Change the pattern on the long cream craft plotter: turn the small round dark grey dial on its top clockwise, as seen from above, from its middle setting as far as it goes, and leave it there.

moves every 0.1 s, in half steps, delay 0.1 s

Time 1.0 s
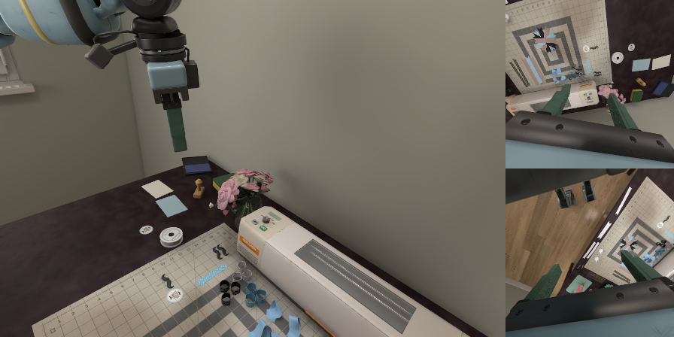C529 R444539241500600500502500600110e437520173 L475552358508599508462495592069e395513347

L578566538507466490500e561526501
L577568536506466491490
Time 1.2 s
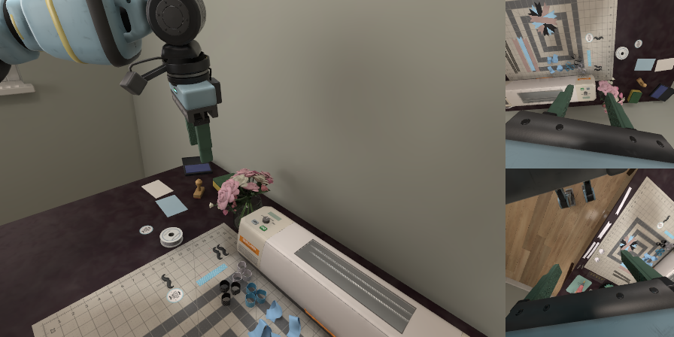C529 R444539241500600500502500600110e437520173 L483560362510599512450495587059e402516347

L575570538504466490500
L574572536506468489490e565540497
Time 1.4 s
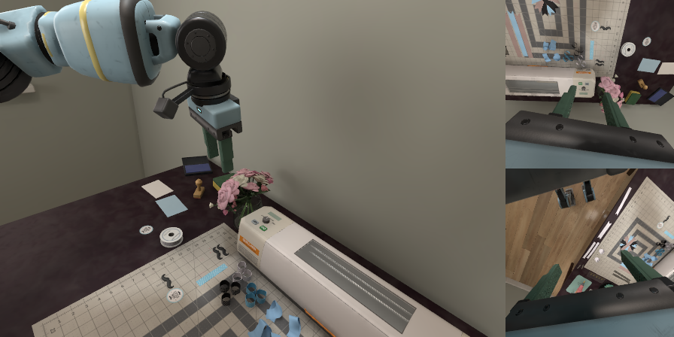C529 R444539241500600500502500600110e437520173 L492568367511598515439495579049e409519346

L569574538507468490500e564546495
L565576539507466490492
